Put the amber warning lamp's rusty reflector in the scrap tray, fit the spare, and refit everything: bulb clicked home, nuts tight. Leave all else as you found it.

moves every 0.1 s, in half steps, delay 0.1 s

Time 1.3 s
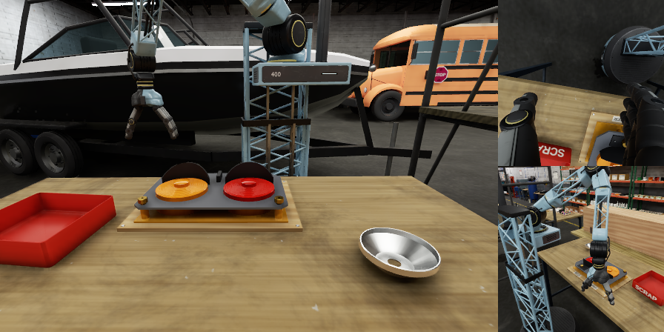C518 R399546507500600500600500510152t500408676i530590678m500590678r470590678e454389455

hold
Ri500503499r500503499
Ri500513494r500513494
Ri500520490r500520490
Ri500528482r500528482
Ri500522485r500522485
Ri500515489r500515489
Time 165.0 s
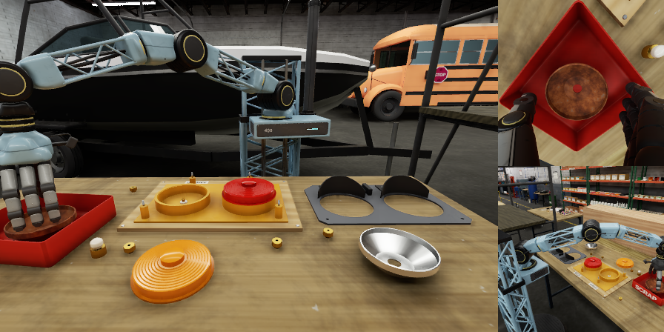C518 R372565389500600499556499417152t500407675i530588678m500589678r470589678e448473474

R605488484500504500500
R614494483500506500500
R614494483
R614496483501504497500
R612498484501504497500
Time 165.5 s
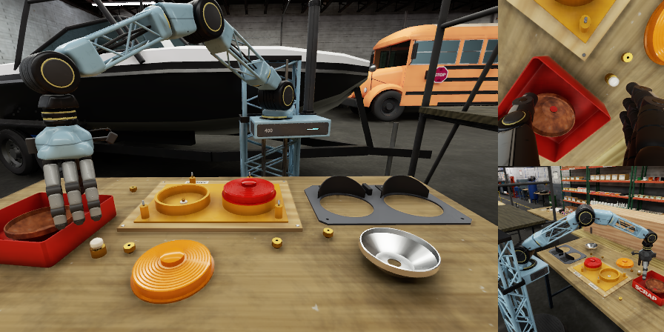C518 R401562385500600498553499415152t500408676i530589678m500589678r470589678e462451473

R611496482502504499500
R613494481500504500500
R614496480500504500500
R614496483501504497500
R614498483501504497500
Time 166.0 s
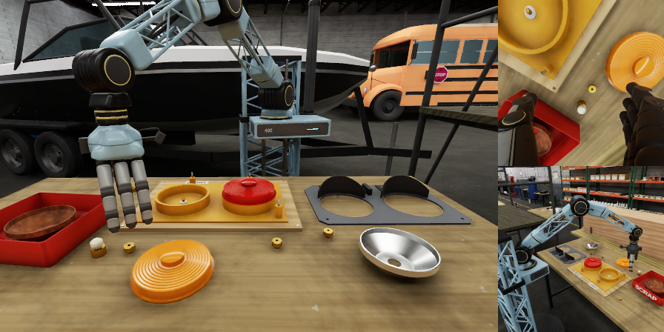C518 R431562380500600499549499413152t500408676i530589678m500589678r470589678e477439472

R612498484502504499500
R614500483500504500500
R613502481499504498500
R611504482499504498500
R612504484502504499500
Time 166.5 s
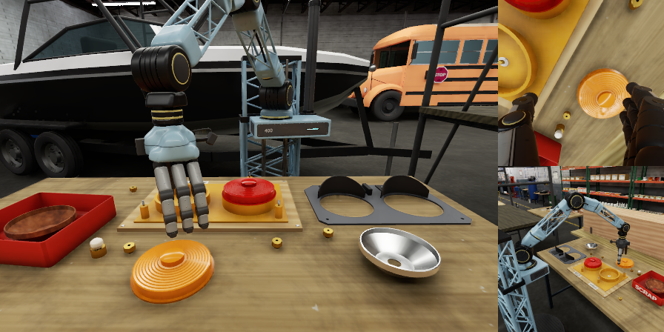C518 R460562376500600498546498411152t500408676i530589678m500589678r470589678e492432470

R614504483502504499500
R614504483500504500500
R611504482500504500500
R613504481500504500500
R614504483499506498500
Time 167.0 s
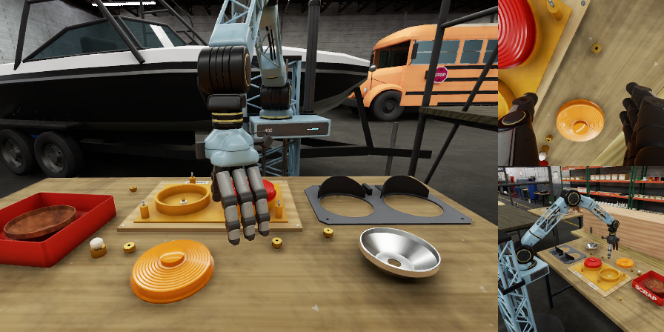C518 R490563371500600499542499409152t500408676i530589678m500589678r470589678e507429466

R612504484
R611504482500504500500
R611504482500504500500
R614504483500504500500
R612504484499504498500
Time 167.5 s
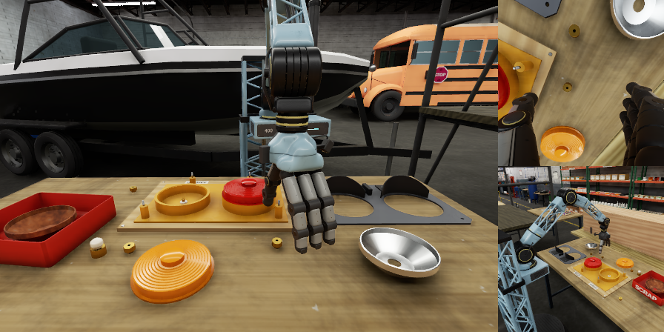C518 R521564366500600499538499408152t500408676i530589678m500589678r470589678e523430463

R612506484501504497500
R611506482502504499500
R613504481500504500500
R614504483500504500500
R612504484499504498500
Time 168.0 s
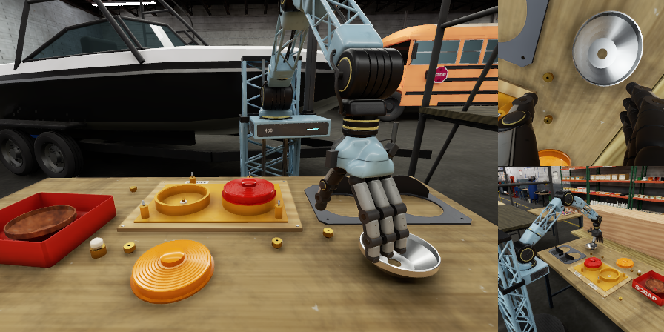C518 R550566361500600499534499406152t500408676i530589678m500589678r470589678e538434460

R605504484499504498500
R584504489
R562502491500502500500
R532500495
hold
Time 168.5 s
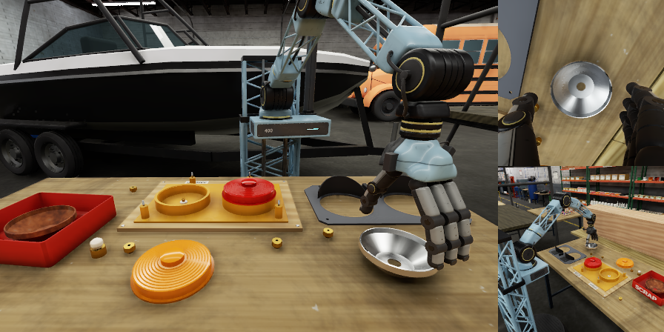C518 R573566358500600499531500405152t500408676i530589678m500589678r470589678e551439457

hold
hold
R496512498
R491526496499500498500
R491536496
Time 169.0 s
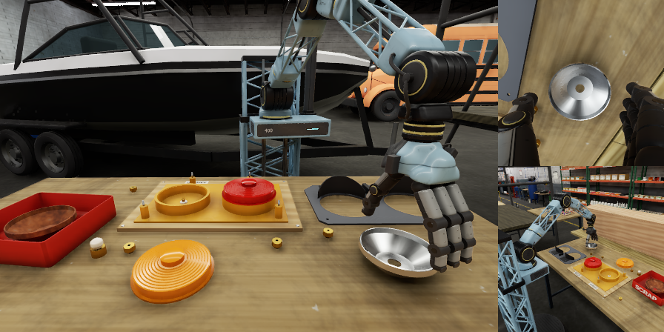C518 R573568358500600499531499405152t500408676i530589678m500589678r470589678e552440456

R495536499
R500532500
R500526500
hold
hold
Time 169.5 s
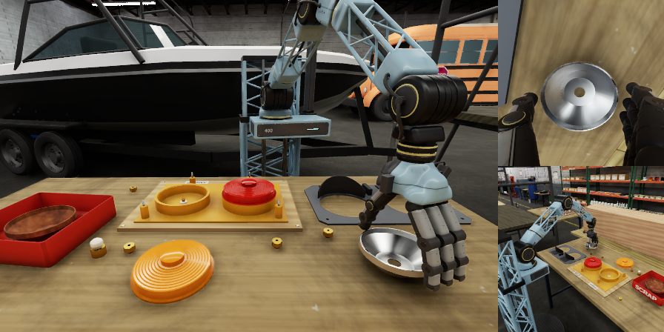C518 R572576357501600499531499405152t500408676i530589678m500589678r470589678e551444453

R500500500
hold
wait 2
Rt500504500i500497500m500496500r500497500
Rt500508500i500493500m500492500r500493500
Rt500511500i500490500m500490500r500490500
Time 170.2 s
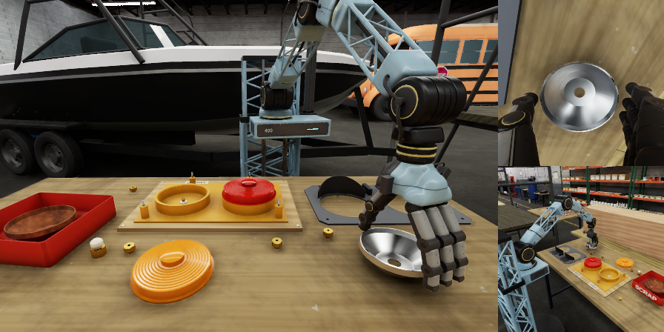C518 R572576357501600499531499405152t500410676i530587678m500587678r470587678e551444453

Rt500511500i500490500m500489500r500490500
Rt500508500i500490500m500490500r500490500
Rt500498501i500501500m500499501r500501500
Rt500504503i500500501m500496502r500501501
Rt500511504i500498501m500493502r500498501
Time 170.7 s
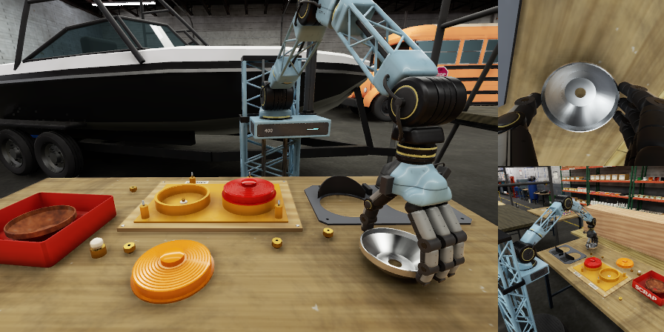C518 R572577357501600499531499405138t500417676i530576679m500579678r470577679e551444453

Rt500515504i500494502m500492502r500494502
Rt500515503i500493501m500489502r500492501
Rt500514502i500493501m500486502
hold
Ri500494500
R498492501i500495500
R497478502
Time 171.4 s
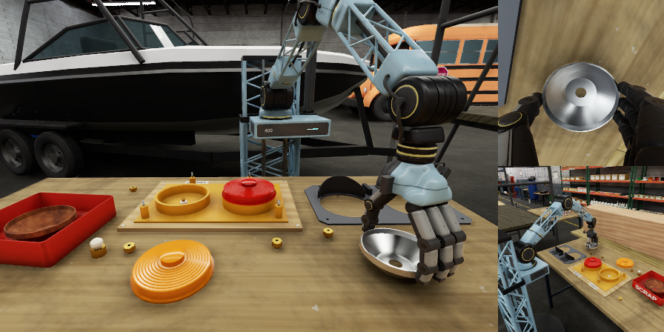C518 R572576357501600499531499405135t500420677i530573679m500579678r470573679e551445453

R478464511
R449460528
R424462541
R413462545500500500500
R409464547
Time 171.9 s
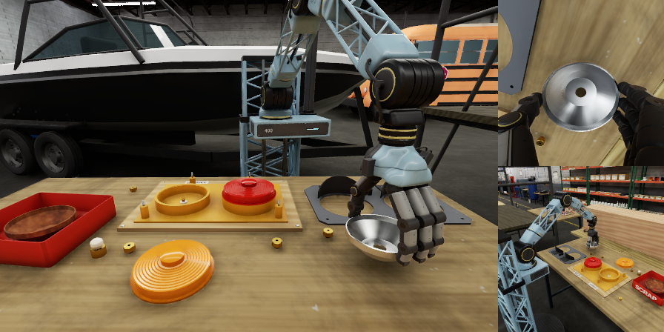C518 R562569362501600498531498405135t500420677i530573679m500579678r470573679e546435459

R408464548
R409464550
R409464550
R408466548501500502500
R405468548
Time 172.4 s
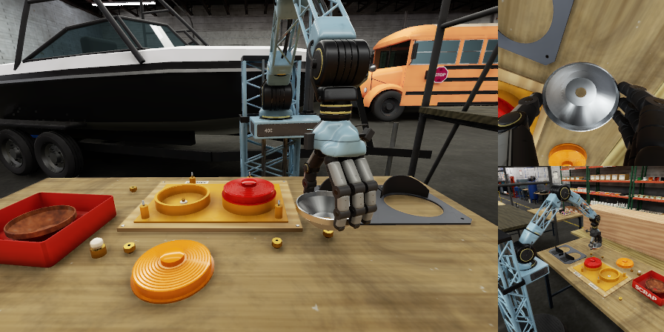C518 R538559375501600498531498405135t500420677i530573679m500579678r470573679e533422470

R406474549
R404482550
R404488550
R404494550
R404498550
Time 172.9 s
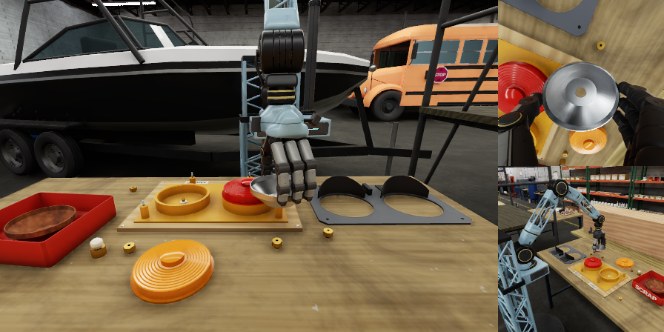C518 R513553389501600498531498405135t500420677i530573679m500579678r470573679e522413481

R403500551
R403498551
R403498551
R404498550
R404500550t500513502i500495501
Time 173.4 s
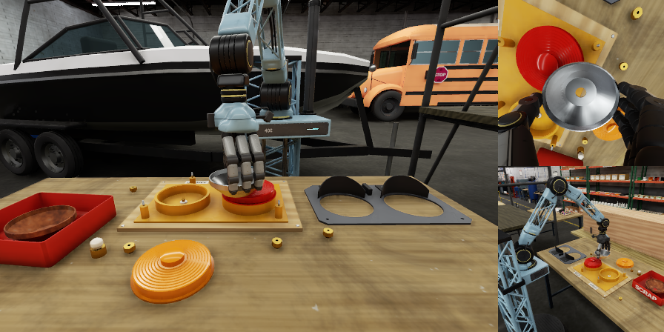C518 R487553403501600498531498405135t500420677i530573679m500579678r470573679e511409489

R403502551
R404504553
R405508552501500502500
R406512549
R418518542
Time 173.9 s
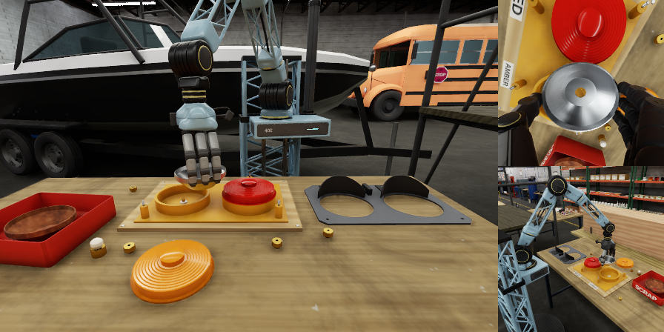C518 R462554416501600498531498405135t500420677i530573679m500578678r470573679e500408495

R436522534
R461526521
R485532509
R497536502
R500536500
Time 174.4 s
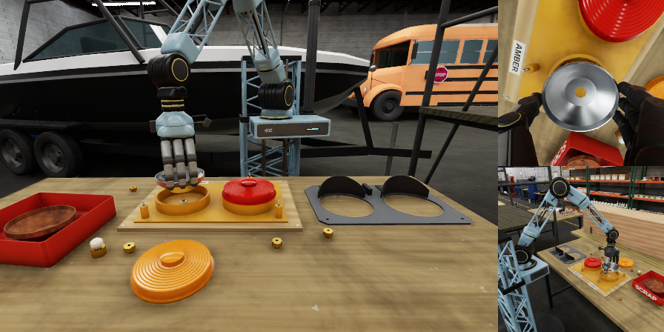C518 R447560424501600499531498405135t500420677i530573679m500578678r470573679e492411495

R500526500
hold
hold
R501500502
hold
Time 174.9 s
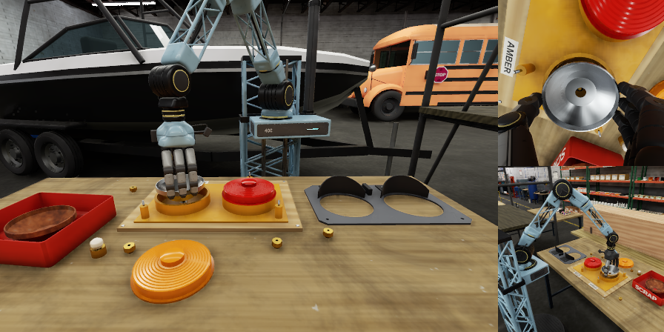C518 R447566424500600499531499405135t500420677i530573679m500578678r470573679e490413493

R500502500
R501506502
R501510502
R502510503
R501510502
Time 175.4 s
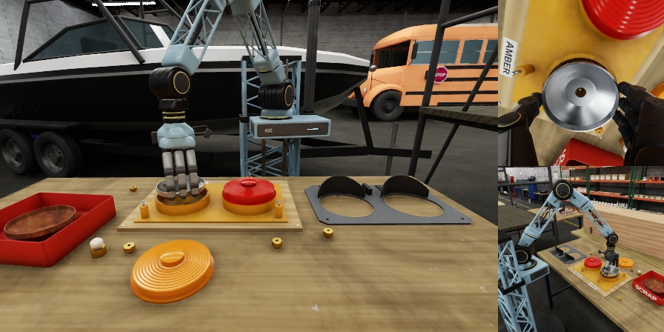C518 R447567424500600499531499405135t500420677i530573679m500578678r470573679e490414492

R501510502
R500510500
R500510500
R500510500
R500510500
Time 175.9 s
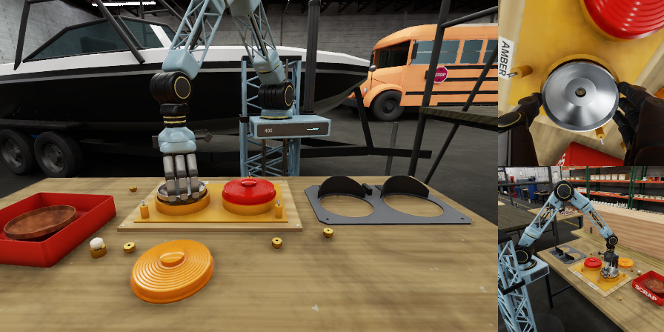C518 R447570425500600499531499405135t500420677i530573679m500578678r470573679e489415491

R500508500
hold
R500498500
hold
hold
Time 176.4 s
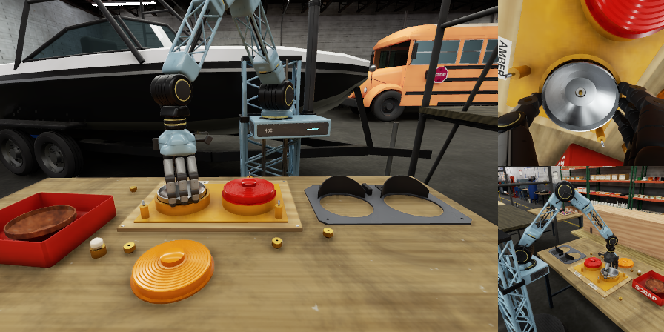C518 R447572425500600499531499405135t500420677i530573679m500578678r470573679e489416490

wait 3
Rt500507501i500497500m500493501r500498500
R500500500500496500500t500501500i500499500m500499500r500499500
R500500500500494500500t500499500i500501500m500501500r500501500
hold
R500500500499496498500t500499500i500502500m500501500r500502500
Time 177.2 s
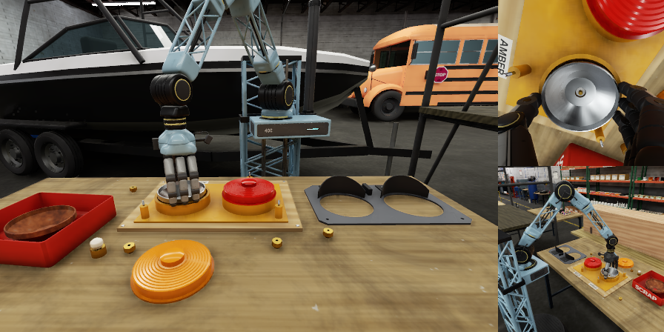C518 R447572425500600499534499406138t500418676i530574679m500579677r470574679e488416490

R500498500499494498500m500501500
R500488500t500496500i500504500m500504500r500504500
R501476502t500493500i500510500m500508501r500509500
R503462501t500491500i500513500r500510500
R500454500t500494500m500505501r500510499
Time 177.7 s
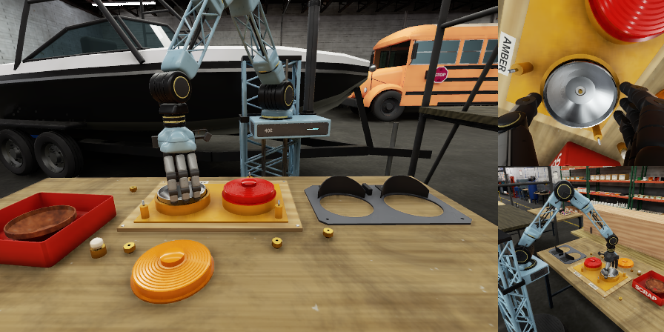C518 R447569425501600499536498407147t500414676i530579679m500585678r470579679e488414492

R500468500
R500488500i500501500
hold
hold
hold
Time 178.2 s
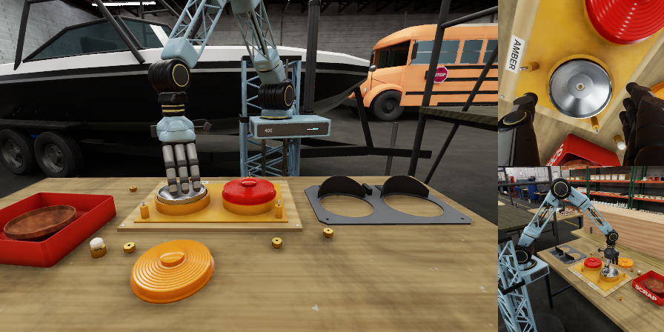C518 R447563425501600499536498407152t500408676i530589679m500590678r470589678e490411495

Ri500506497r500507497
Ri500517492r500517492
Ri500523487m500501500r500527485
Rt500499500i500522487r500521488
Ri500516489r500520486
Ri500512492r500513490
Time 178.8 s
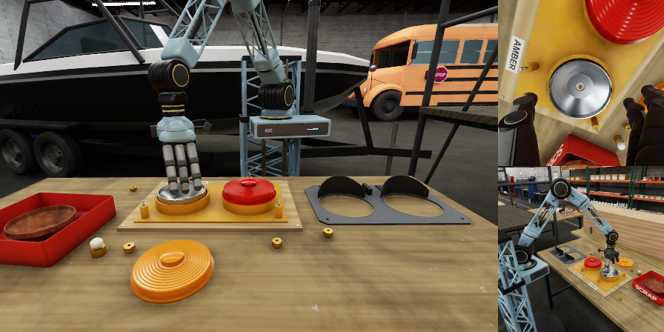C518 R447563425501600499536498407152t500407676i530612666m500591678r470614665e490412495

Ri500508494r500509493
Ri500507495
R499500498t500502500m500498500
R493500488501502502500t500506500m500495500
R487498478t500509500m500492500
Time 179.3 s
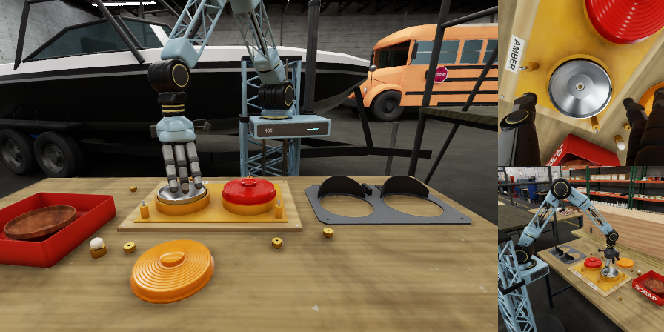C518 R447563424501600499536498407152t500408676i530625657m500589679r470625657e490412495

R483498471500502500500t500510500m500490500
R481498472500504500500t500510499m500490499
R481500472t500509499m500490499
R483500471500502500500t500507499m500490499
R483498471498502501500t500506500m500490500
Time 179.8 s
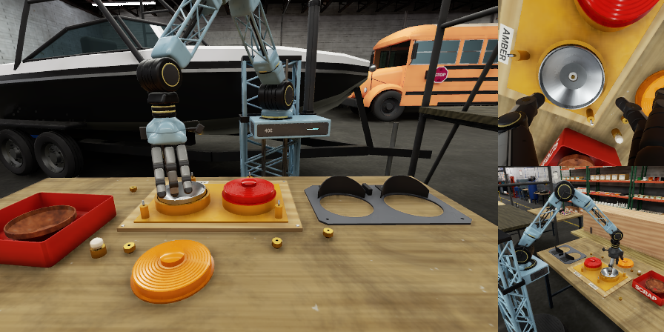C518 R443563417501600499534499406128t500422676i530625657m500574678r470625657e488415491

R481498472498504501500t500506500m500489500
R483498471t500507500m500489500
R483498471500502500500t500508500m500488500
R483500471500502500500t500508500m500488500
R484498473500504500500t500508500m500488500
